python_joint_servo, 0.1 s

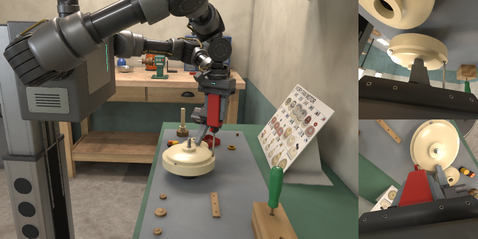R joints 118 -4 -117 91 -60 28 124, 507 4 239, 0 0 -100, -88 48 0, 42. L joints 84 31 -102 99 -45 26 45, 454 60 120, -32 -63 -71, 89 -46 1, 0. Torso joints 751. Base. Camera 463 -957 539, -7 95 -32, 100 8 2
right.servo_j([2.065, -0.068, -2.050, 1.582, -1.050, 0.484, 2.157])
right.gripper.move(0.042)
left.servo_j([1.463, 0.543, -1.781, 1.726, -0.785, 0.460, 0.785])
left.gripper.move(0.000)
torso.move(0.751)
base.move(0.000, 0.000, 0.000)

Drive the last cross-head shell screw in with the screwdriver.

right.servo_j([2.051, -0.066, -2.053, 1.582, -1.047, 0.471, 2.175])
right.gripper.move(0.030)
left.servo_j([1.460, 0.537, -1.783, 1.718, -0.786, 0.462, 0.784])
torso.move(0.750)
